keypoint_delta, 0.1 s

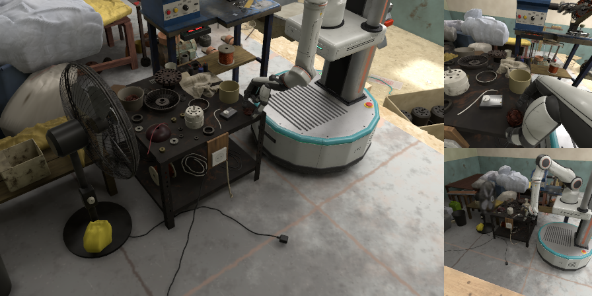R 131 1014 1348, -42 88 -19, -44 -2 90, 37, tips 21 23 177, 22 101 179, 9 62 106, -14 57 94, -31 55 84. Camera 1447, 1 68 73, 100 -1 0

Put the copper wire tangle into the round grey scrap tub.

R499502500496500511509502483t500501500i499493500m500501500r500501500l500500500
